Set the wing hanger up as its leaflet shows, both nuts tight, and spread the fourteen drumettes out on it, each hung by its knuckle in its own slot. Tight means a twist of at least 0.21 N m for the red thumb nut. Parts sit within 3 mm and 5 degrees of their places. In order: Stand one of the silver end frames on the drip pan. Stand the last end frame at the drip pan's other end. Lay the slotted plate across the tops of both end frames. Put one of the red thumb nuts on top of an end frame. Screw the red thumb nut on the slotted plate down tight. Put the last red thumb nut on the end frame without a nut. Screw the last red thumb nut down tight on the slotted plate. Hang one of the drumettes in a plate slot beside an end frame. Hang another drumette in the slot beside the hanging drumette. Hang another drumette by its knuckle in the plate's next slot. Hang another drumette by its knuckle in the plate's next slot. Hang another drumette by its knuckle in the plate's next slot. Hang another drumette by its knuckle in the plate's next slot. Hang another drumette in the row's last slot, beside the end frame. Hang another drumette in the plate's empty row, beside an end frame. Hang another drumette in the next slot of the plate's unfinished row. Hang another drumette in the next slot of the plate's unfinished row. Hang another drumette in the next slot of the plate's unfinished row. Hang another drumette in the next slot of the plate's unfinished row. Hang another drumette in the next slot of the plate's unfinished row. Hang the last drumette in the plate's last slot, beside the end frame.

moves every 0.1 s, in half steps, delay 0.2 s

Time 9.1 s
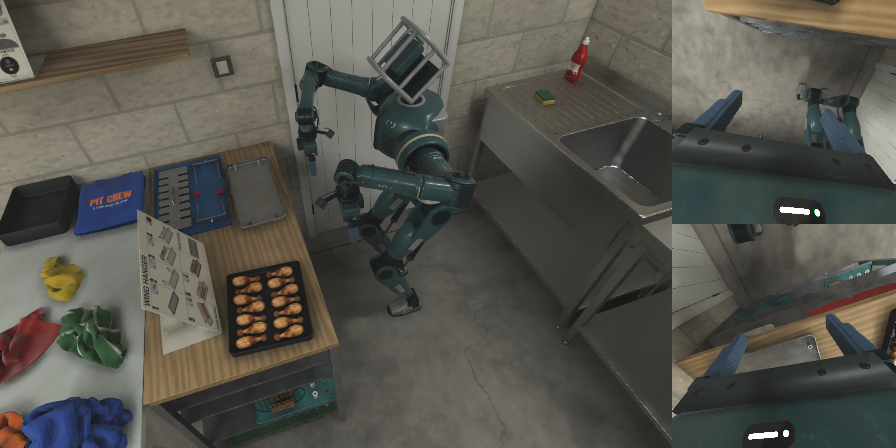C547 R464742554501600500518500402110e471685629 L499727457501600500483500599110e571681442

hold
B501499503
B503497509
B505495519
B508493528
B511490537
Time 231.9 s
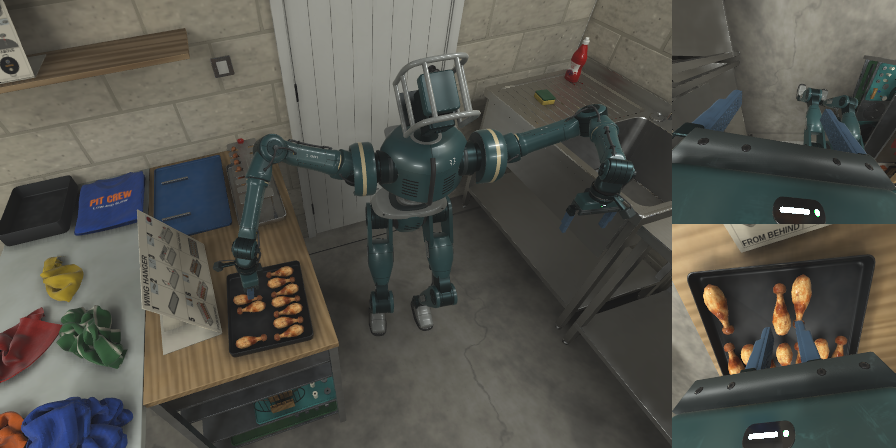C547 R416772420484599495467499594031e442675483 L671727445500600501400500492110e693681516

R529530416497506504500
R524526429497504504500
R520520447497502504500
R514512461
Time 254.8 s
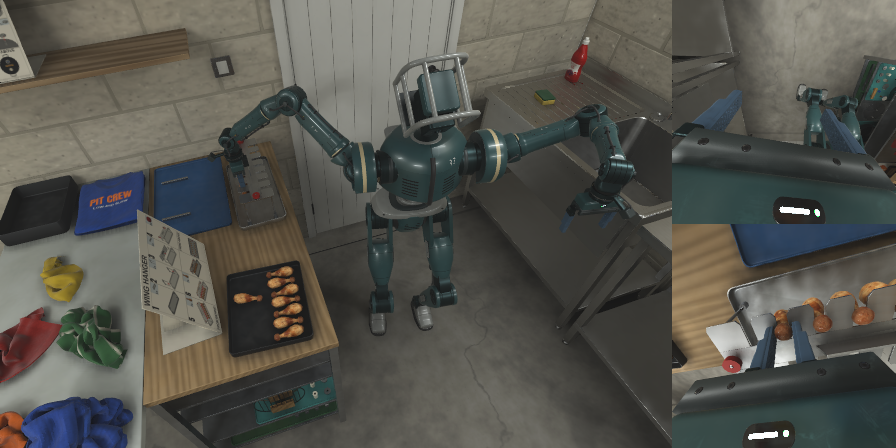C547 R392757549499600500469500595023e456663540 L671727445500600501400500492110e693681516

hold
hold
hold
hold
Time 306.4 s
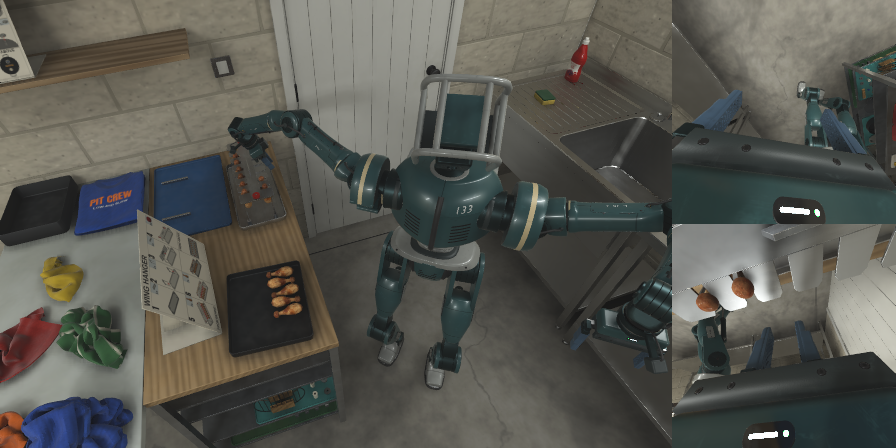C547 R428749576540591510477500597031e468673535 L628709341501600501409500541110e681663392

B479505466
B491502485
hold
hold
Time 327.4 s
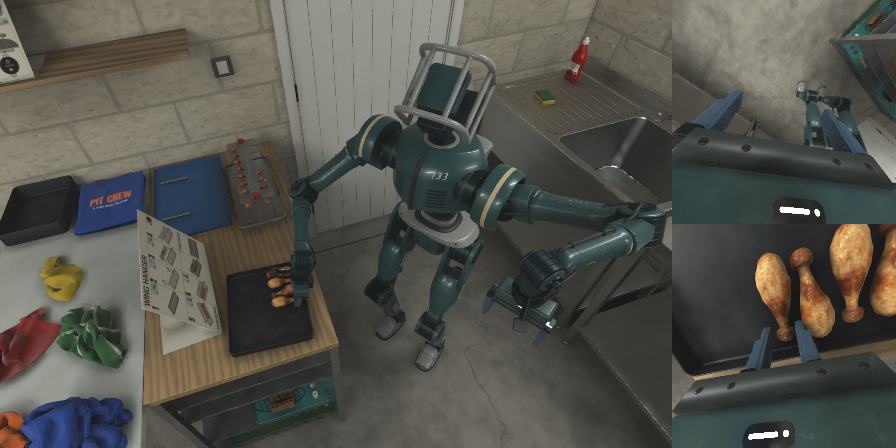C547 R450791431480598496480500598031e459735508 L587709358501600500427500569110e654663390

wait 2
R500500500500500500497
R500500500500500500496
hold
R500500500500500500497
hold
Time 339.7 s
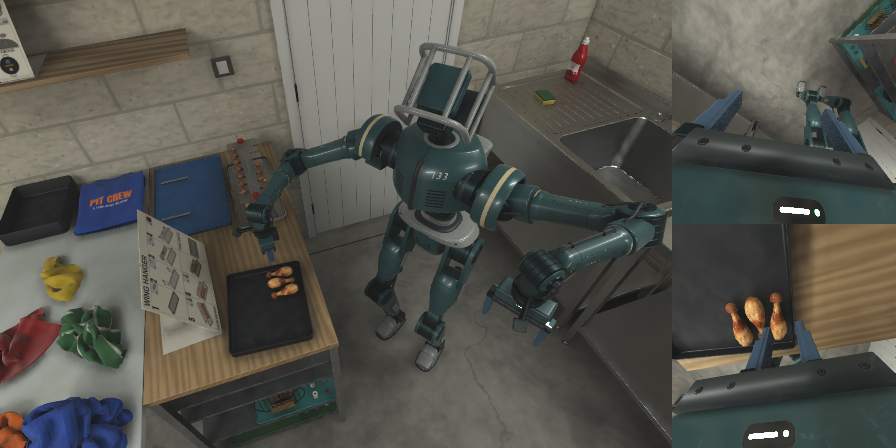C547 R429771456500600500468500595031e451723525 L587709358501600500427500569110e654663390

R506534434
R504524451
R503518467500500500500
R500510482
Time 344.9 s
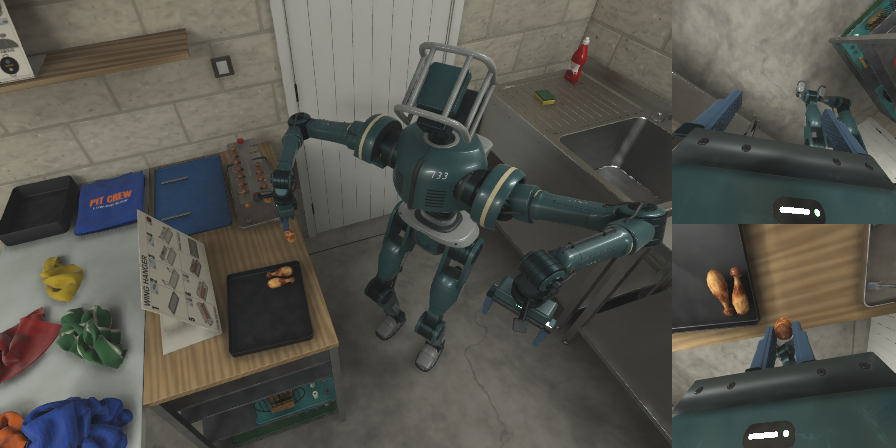C547 R441757493487599495468500595023e464691572 L587709358501600500427500569110e654663390

R500498631498502505500
R489498632498502505500e598408533
R476498629498500505500
R466498627
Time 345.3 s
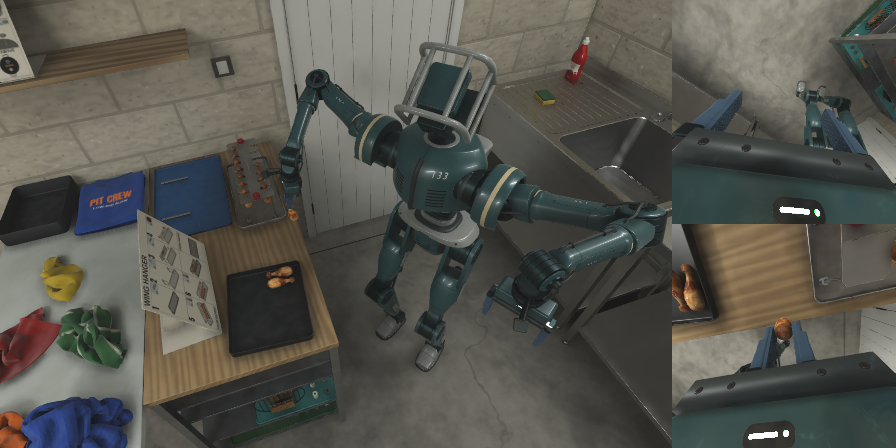C547 R441757521483598494468500595023e485664583 L587709358501600500427500569110e654663390

R461498626
R458500625
R457500626500500500500e528518519
R458498625e523528522
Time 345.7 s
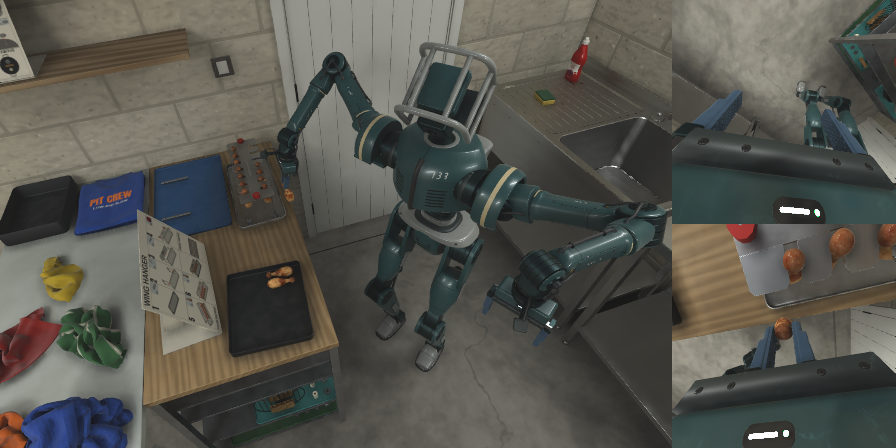C547 R434757549481598493468500595023e496659586 L587709358501600500427500569110e654663390

R459498622e515532520
R460500615e503534514
R463500602
R462500584
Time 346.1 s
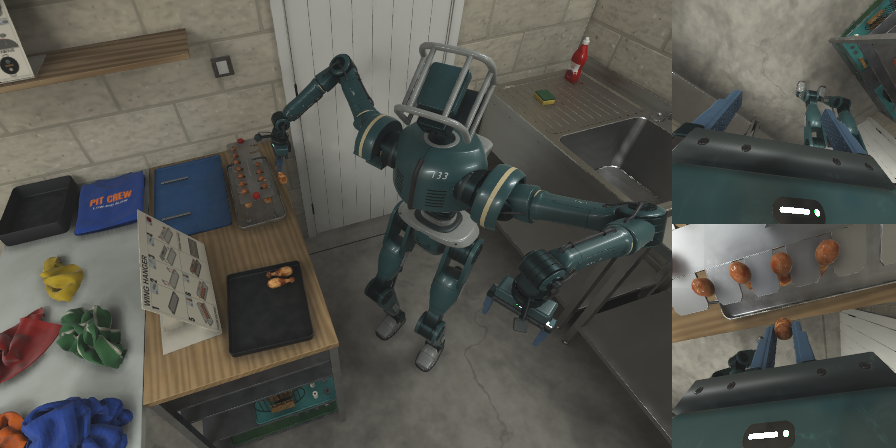C547 R425757575480598493469501595023e499666591 L587709358501600500427500569110e654663390

R460498566
R465500545
R473500530
R485500514
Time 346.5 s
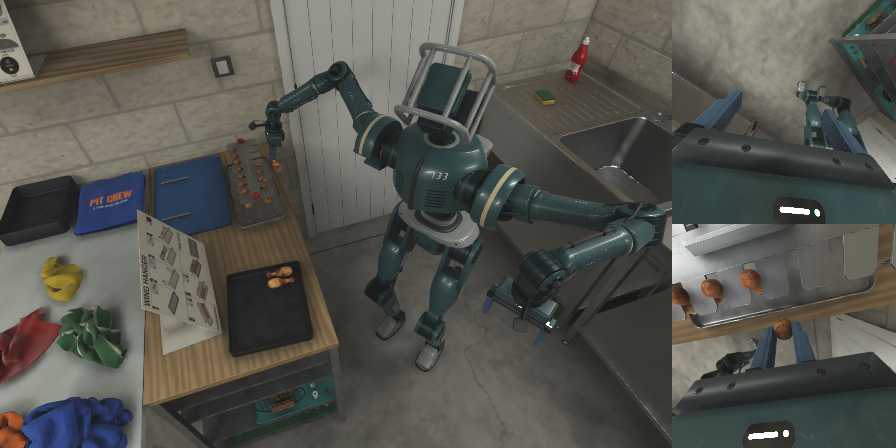C547 R416757593480598493468500595023e495672591 L587709358501600500427500569110e654663390

hold
R500498500
hold
hold
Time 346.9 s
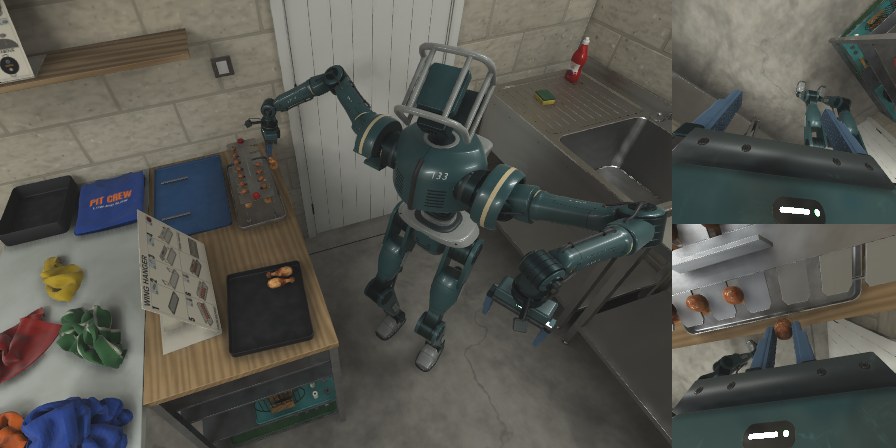C547 R413757595480598494468500595023e493673591 L587709358501600500427500569110e654663390

hold
hold
R487498497
R476498492
R463500485
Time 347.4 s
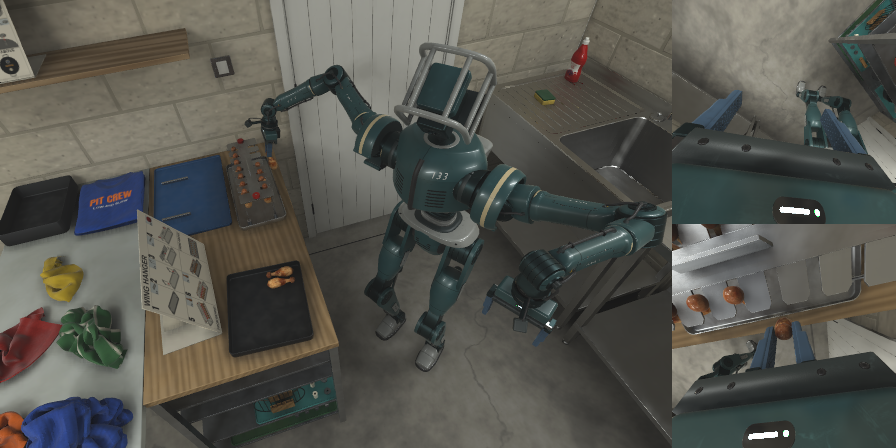C547 R413757595480598494468500595023e492674591 L587709358501600500427500569110e654663390

R458500483
R457500486
R462500488
R469500489
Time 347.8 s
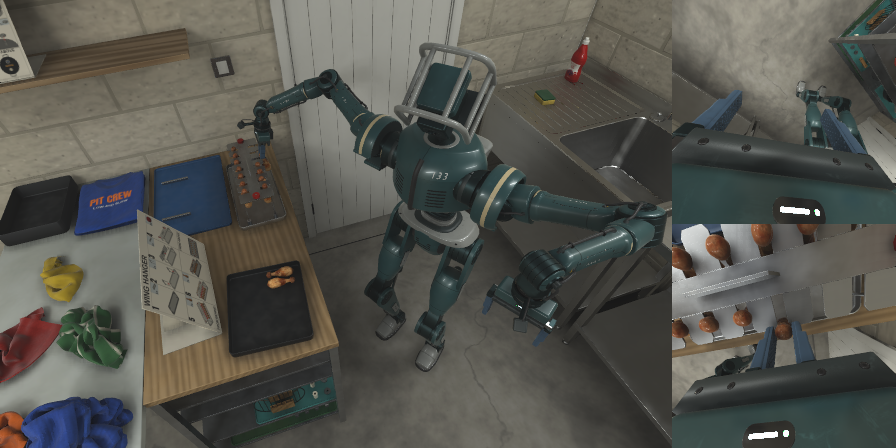C547 R404757592480598494468500595023e485677588 L587709358501600500427500569110e654663390

R478500493
R487504497
R495506498
R500506500
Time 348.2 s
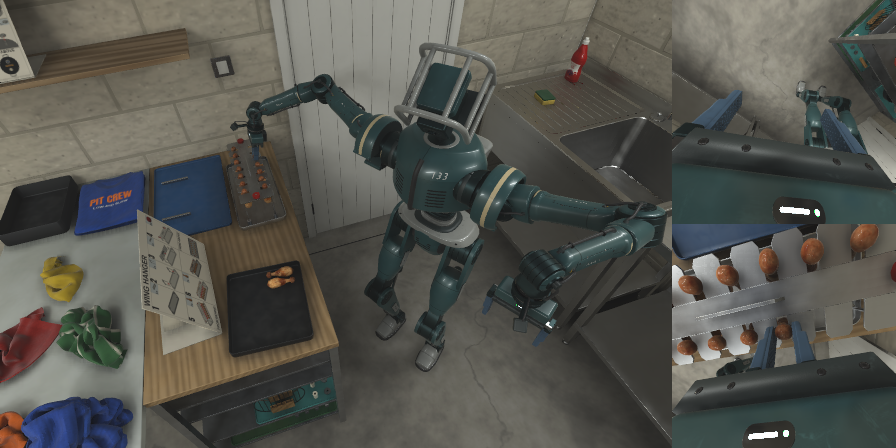C547 R399757591480598494468500595023e481679586 L587709358501600500427500569110e654663390

R500502500500502500515
R500500500500502500508
R500500500
hold
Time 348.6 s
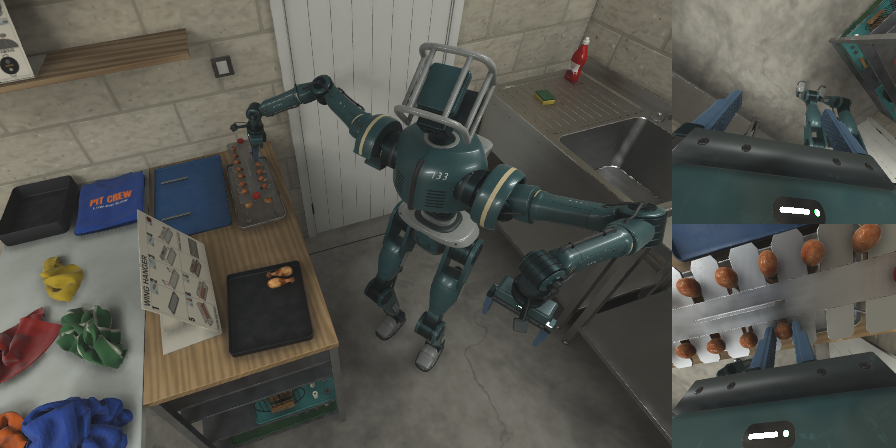C547 R399758590480598494469500595031e481680586 L587709358501600500427500569110e654663390

hold
hold
hold
hold
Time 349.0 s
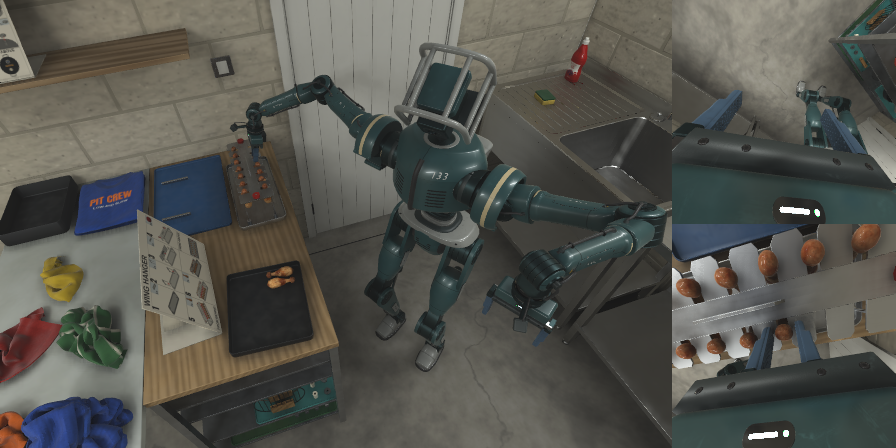C547 R399758590480598494469500595031e481679586 L587709358501600500427500569110e654663390

R505482502
R512464501500500500497
R517448489e524482512
R518440469499502498500
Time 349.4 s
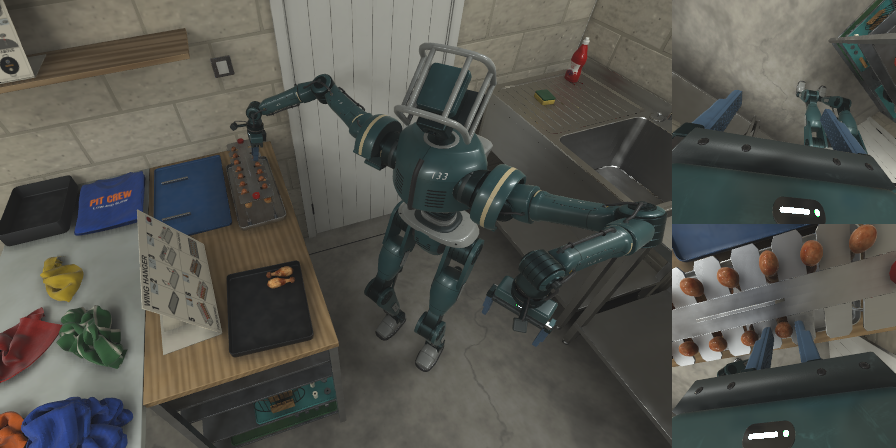C547 R400754591480598494469500595028e483678586 L587709358501600500427500569110e654663390

R519438441500504496500
R521442415502504495500
R523452396502506495500
R523464387502506495500
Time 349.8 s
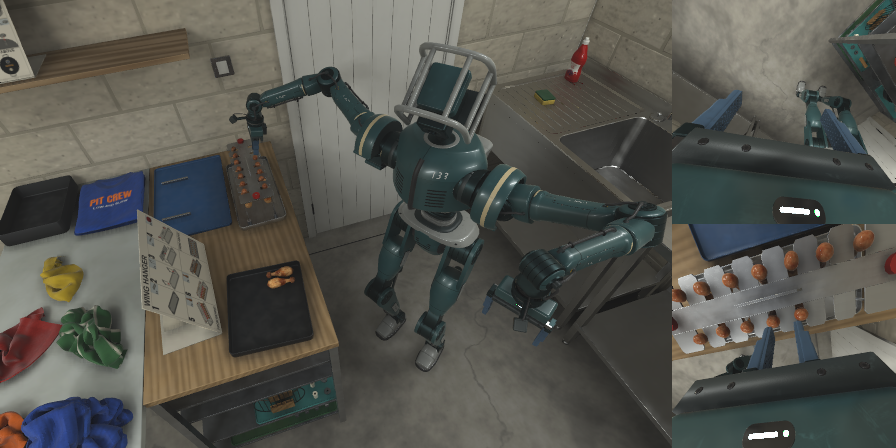C547 R404741579482598495471500596028e488671587 L587709358501600500427500569110e654663390

R524478380501506493500e486492489
R522492376501506493500
R521506375501504493500
R522518376501504493500
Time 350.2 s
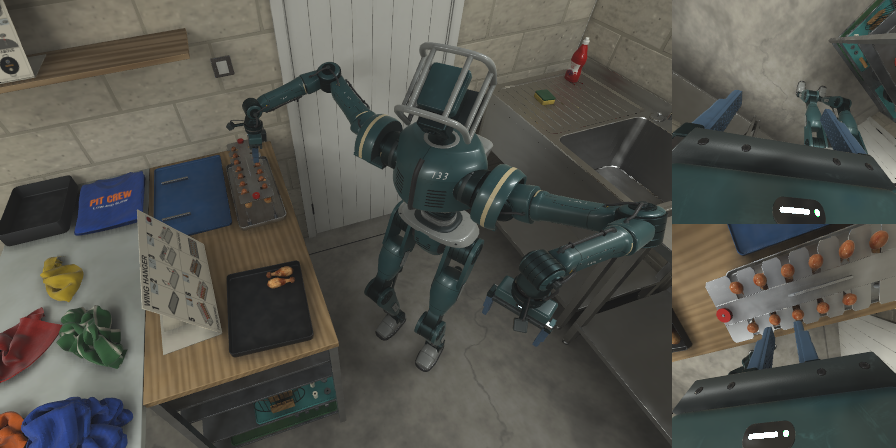C547 R409736553486599497476500597028e485668585 L587709358501600500427500569110e654663390

R520528377500504496500
R518536381500504496500
R518542381500504496500
R517548384500504496500
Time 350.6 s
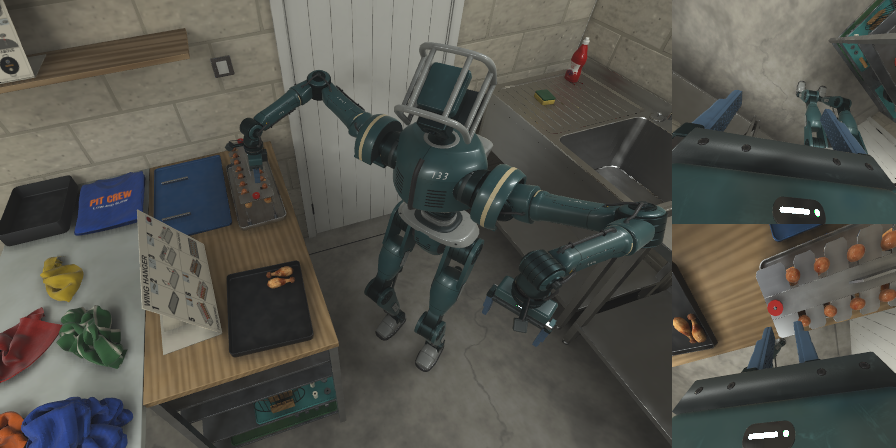C547 R414741527490600498478500598028e473675579 L587709358501600500427500569110e654663390

R518554385500504496500
R516558386500504496500
R515560389500504496500e453612416
R515562389500502496500e462594409
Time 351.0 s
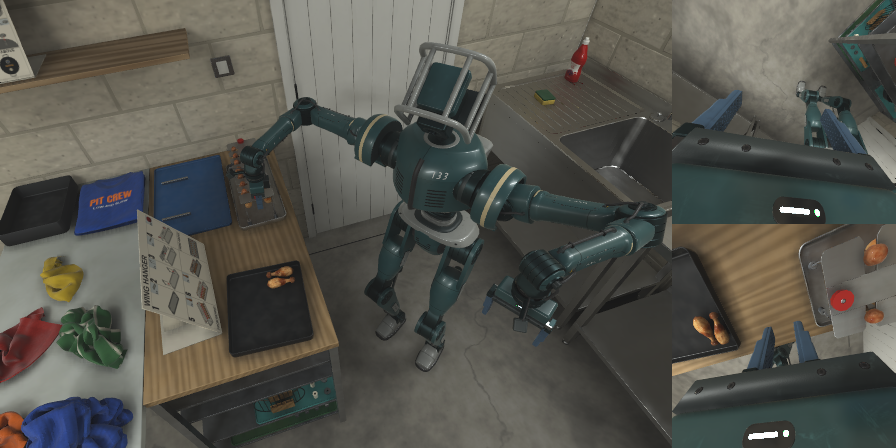C547 R418752502494600499481500598028e460699567 L587709358501600500427500569110e654663390

R514566392500502496500e470578407
R515568393500502496500
R513564403501502497500
R512560413501502497500
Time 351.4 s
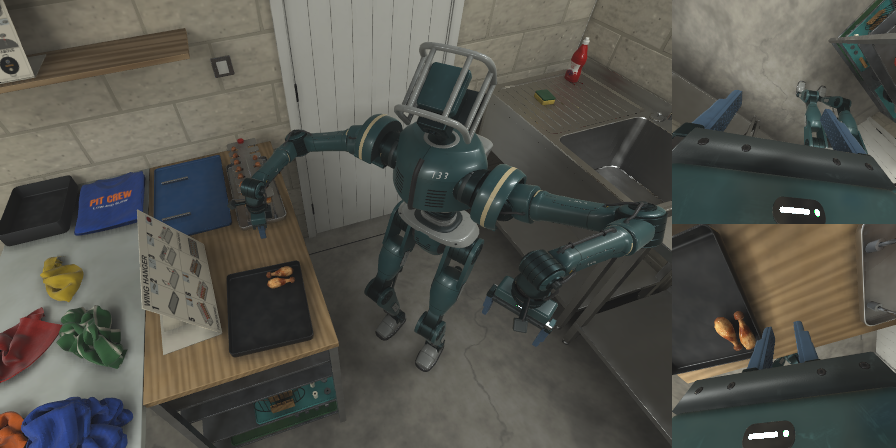C547 R421766479498600499483500599028e453717547 L587709358501600500427500569110e654663390

R510552427
R509542439499502498500
R506532454
R504524469
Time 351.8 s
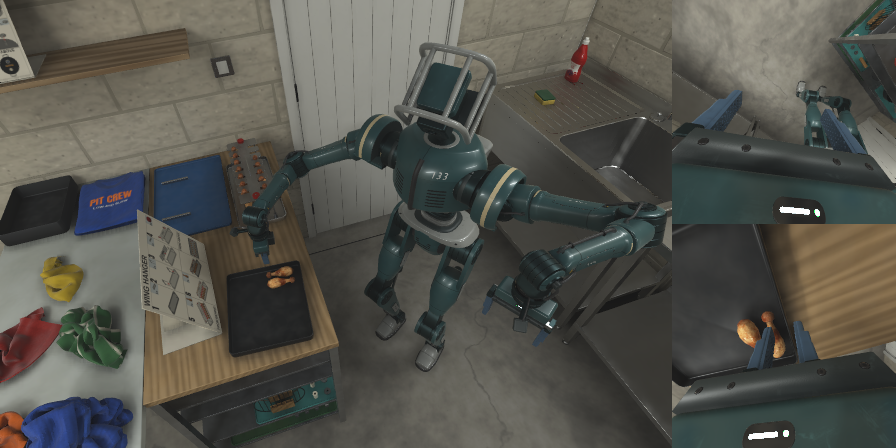C547 R423778462500600500485500599028e453726531 L587709358501600500427500569110e654663390

R501512484
hold
R500500500500500500500
hold
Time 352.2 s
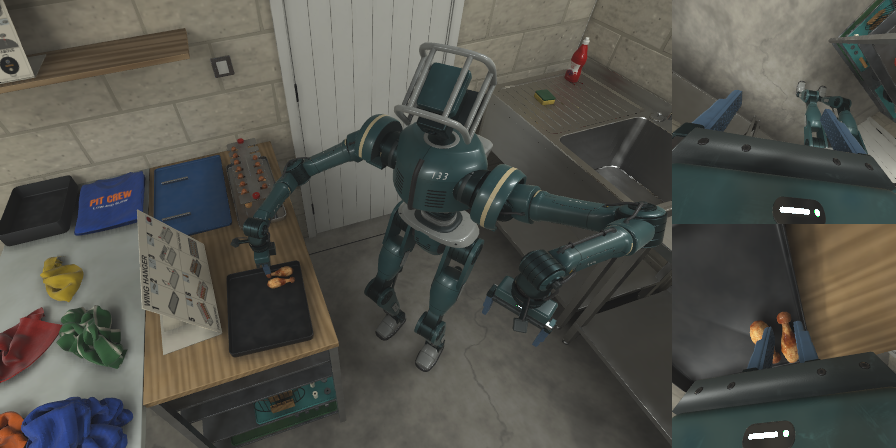C547 R424781458500600500485500599028e453727527 L587709358501600500427500569110e654663390

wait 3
R500518500
R500536500
R502544499
R501540497
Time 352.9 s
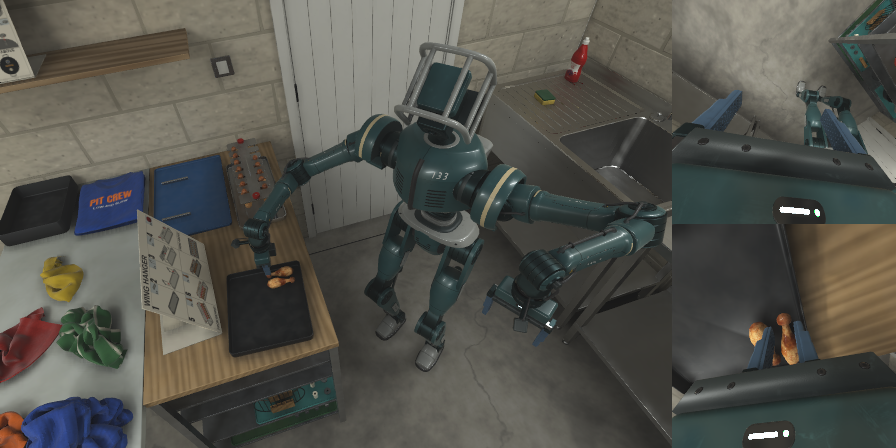C547 R424785458500600500485500599028e454728527 L587709358501600500427500569110e654663390

R499532498
R500522500
R500512500
hold
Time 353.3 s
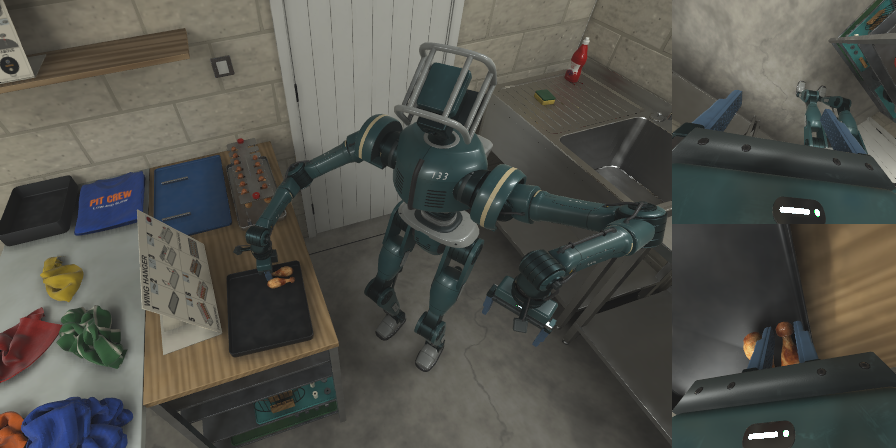C547 R424792458500600500485500599028e455731526 L587709358501600500427500569110e654663390

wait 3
R500500500500500500497
R500500500500500500496
hold
R500500500500500500497
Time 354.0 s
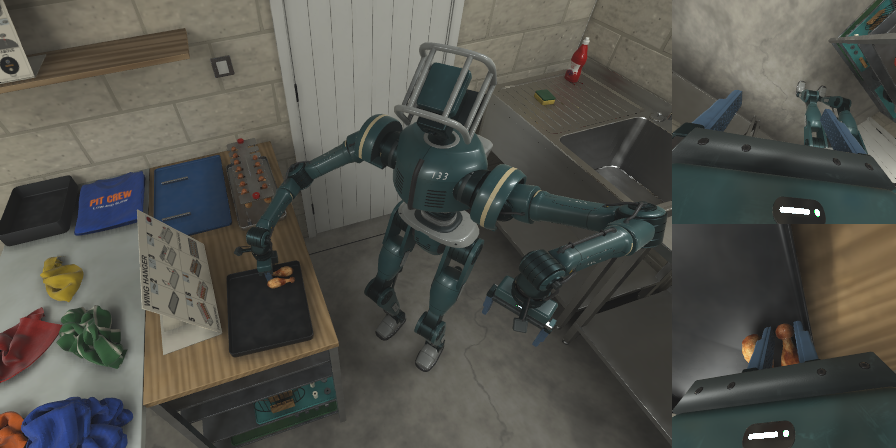C547 R424792458500600500485500599024e455731526 L587709358501600500427500569110e654663390

hold
hold
R500500500500500500496
R500500500500500500509
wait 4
R503482501
R505464502
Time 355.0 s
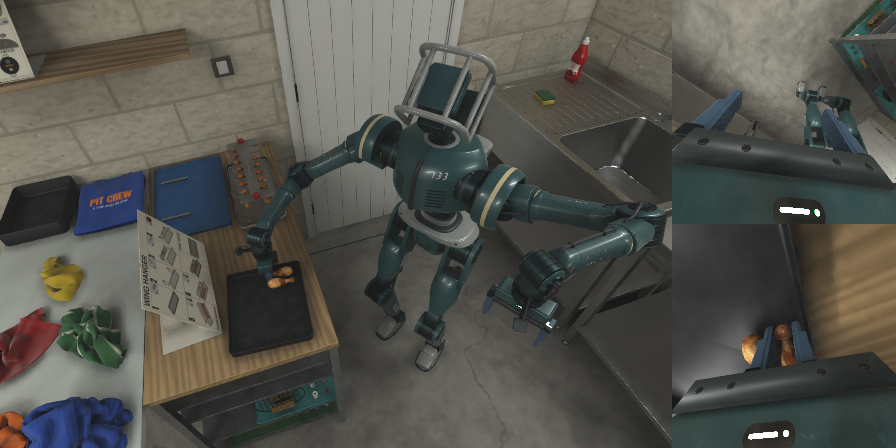C547 R424792458500600500485500599023e455731526 L587709358501600500427500569110e654663390

R510444502
R515430503
R526414507
R535406516500498500500
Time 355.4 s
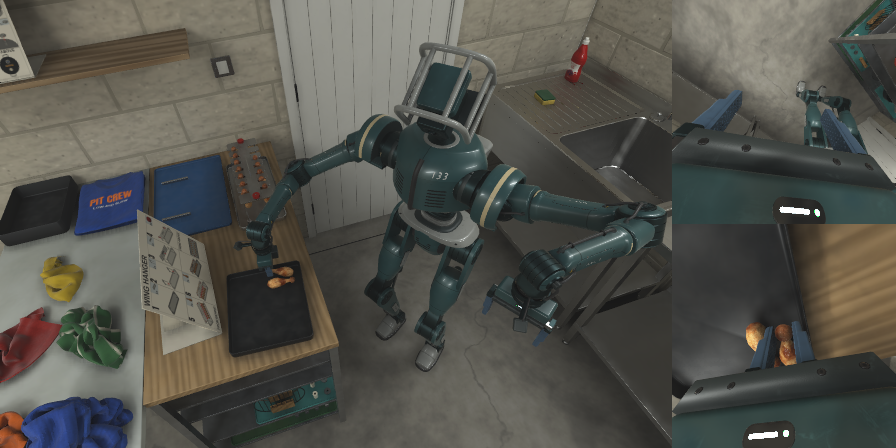C547 R426781458500600500485500599023e453728528 L587709358501600500427500569110e654663390

R534408543499496503500
R526418577500496504500
R522442604499494507500
R520466618499494507500
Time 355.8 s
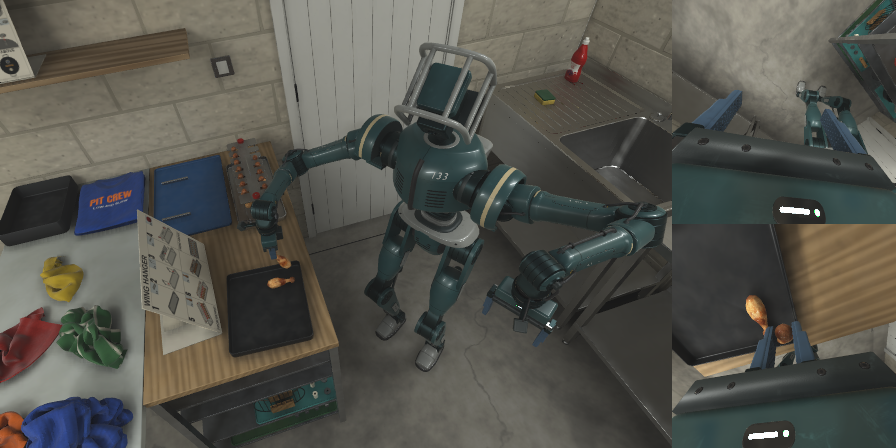C547 R433762467497600499483500599023e452720540 L587709358501600500427500569110e654663390

R520486622498494505500
R521496620498494505500
R521498615499492507500
R520498613499492507500e574334574
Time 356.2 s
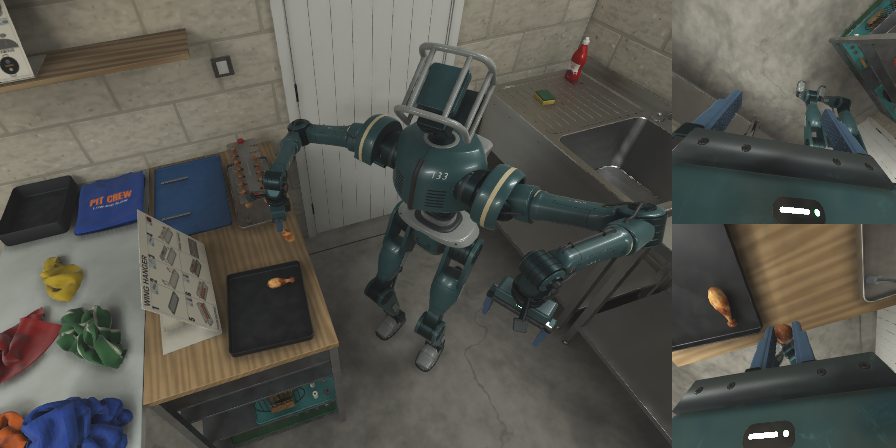C547 R437758493491600497478501598023e460700567 L587709358501600500427500569110e654663390

R516498618499494507500e586344555
R512498624499494507500e594370539
R500498626497494508500
R483500625497494508500
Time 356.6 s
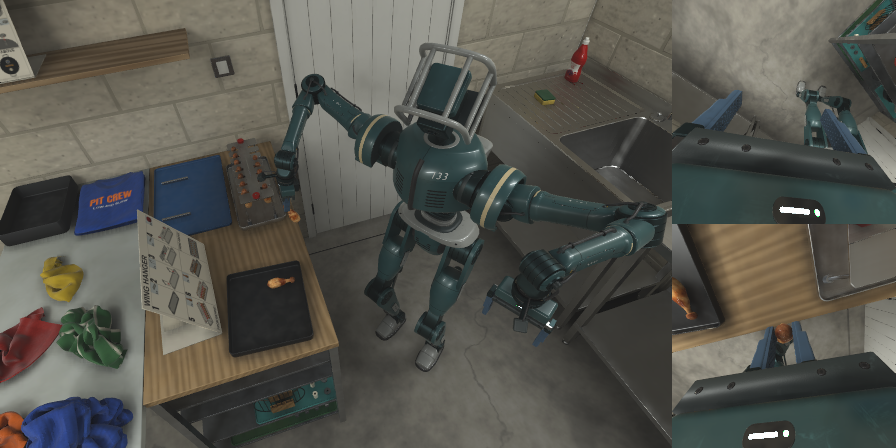C547 R440757518486599496473500596023e478668580 L587709358501600500427500569110e654663390

R469498624499494507500
R464498622500494504500
R461498621499496503500
R458498620e532518524
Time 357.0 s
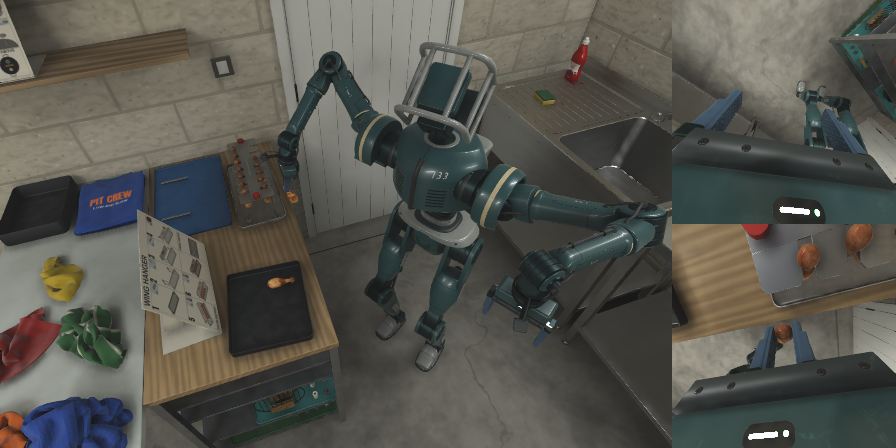C547 R435757544481598493469500595023e493657584 L587709358501600500427500569110e654663390

R458498620e524528524
R460500619e515534521
R460500619
R460500619
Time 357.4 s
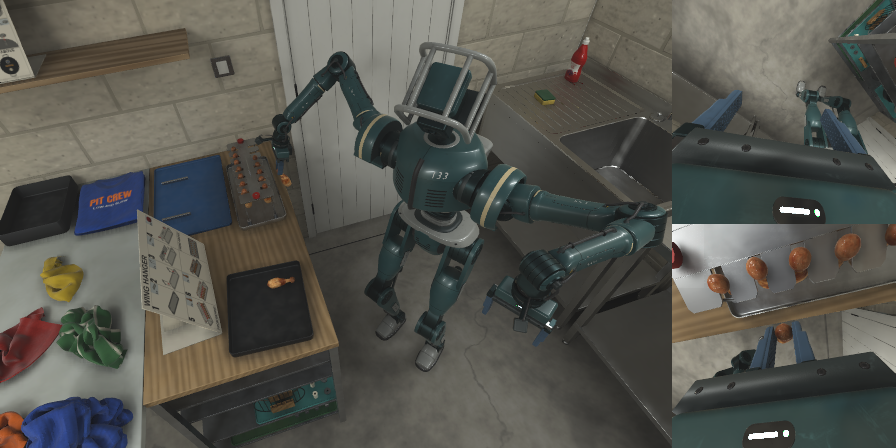C547 R426757571480598493469501595023e498662589 L587709358501600500427500569110e654663390

R464498613
R464498601
R463500586
R460500568
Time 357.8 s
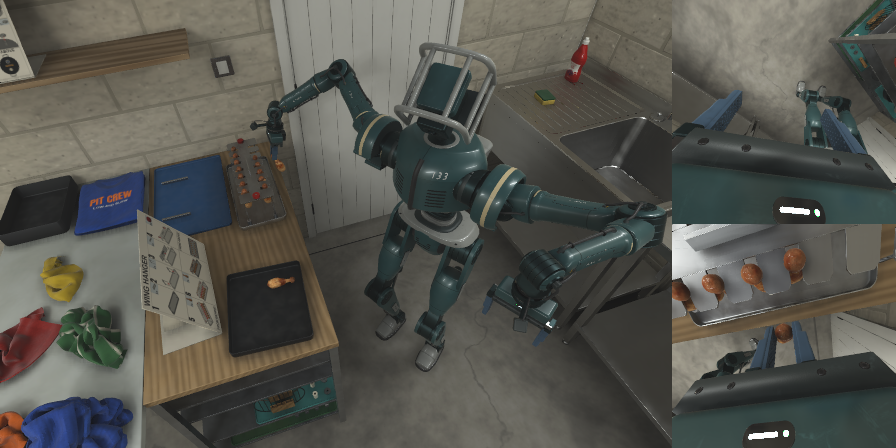C547 R418757595480598493469501595023e496670591 L587709358501600500427500569110e654663390

R464500548
R472500533500500500500
R483498520
hold
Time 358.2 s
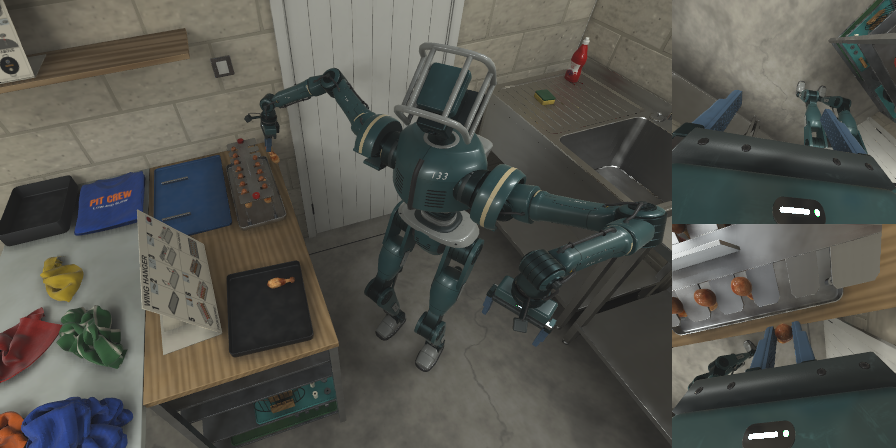C547 R411757606481598493468500595023e489677590 L587709358501600500427500569110e654663390

hold
hold
R500500500
hold
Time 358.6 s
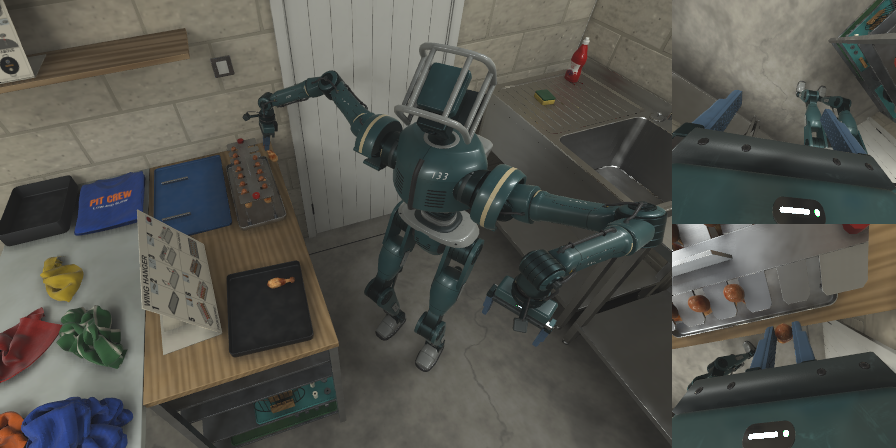C547 R410757607480598493469500595023e488678590 L587709358501600500427500569110e654663390

hold
R488500495
R475500490
R462500488
R457500486
R459500485
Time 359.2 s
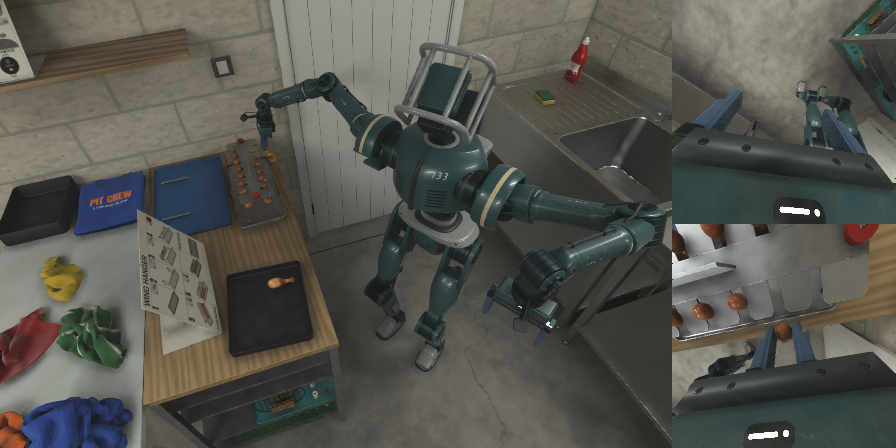C547 R405757606480598493468500595023e484680588 L587709358501600500427500569110e654663390

R461500486
R468500490
R477502490
R488504495
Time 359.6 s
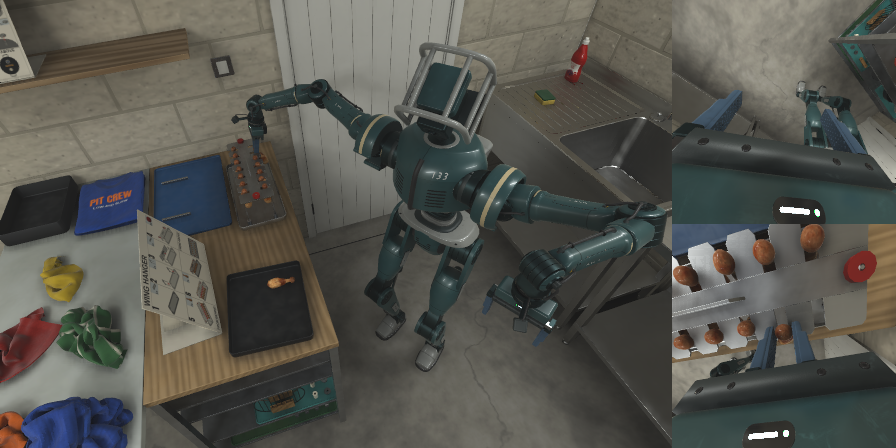C547 R397757603481598493469500595023e477684584 L587709358501600500427500569110e654663390

R496506497
hold
R500502500500500500514
R500502500500500500508
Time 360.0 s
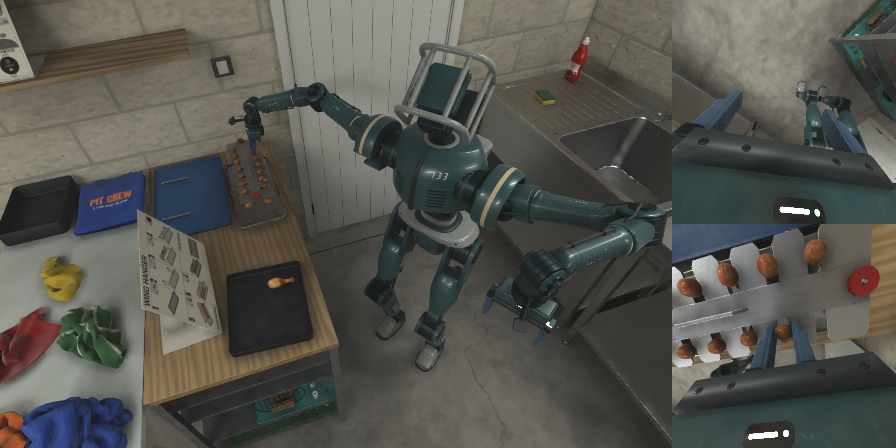C547 R395758602480598493468500595023e475685583 L587709358501600500427500569110e654663390

hold
hold
hold
hold
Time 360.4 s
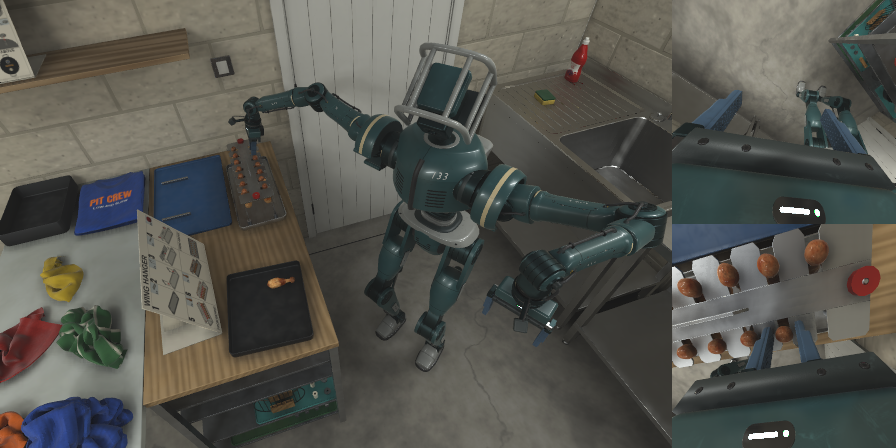C547 R395758602480598493468500595031e475685583 L587709358501600500427500569110e654663390

hold
hold
R505486502
R509470504
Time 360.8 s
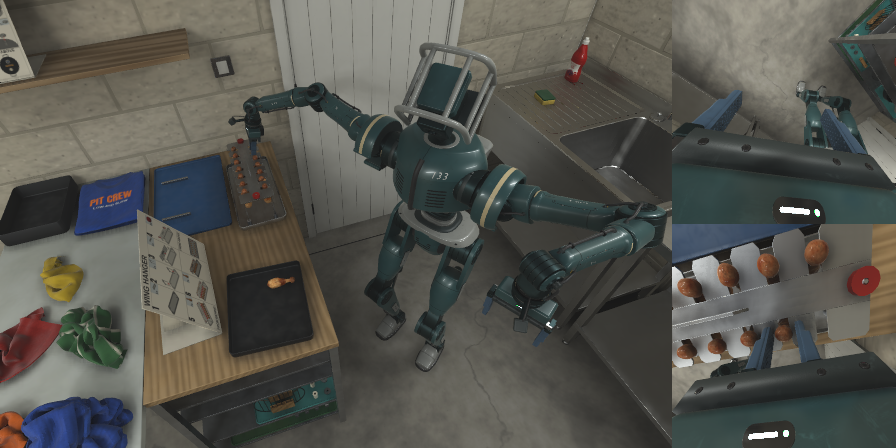C547 R395758602480598493468500595031e475685583 L587709358501600500427500569110e654663390

R512462505
R511466503e517490511
R508480503
hold
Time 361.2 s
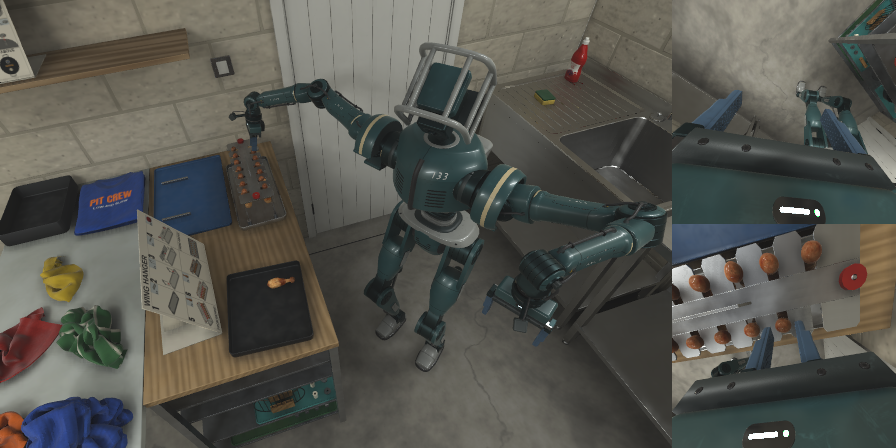C547 R397751603480598494468500595031e479682585 L587709358501600500427500569110e654663390

hold
hold
hold
B498496500
B493488500
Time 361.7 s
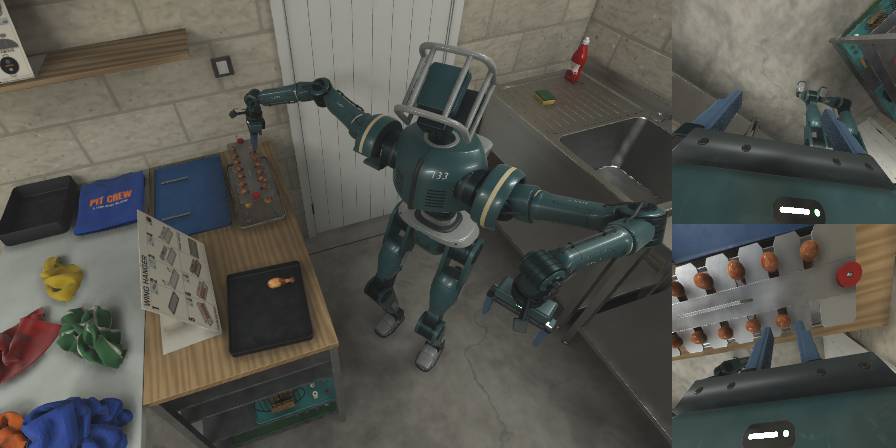C547 R398750603480598493468500595031e479682585 L587709358501600500427500569110e654663390

B489480501
B487477501
B489480501
R499498498 B494489500
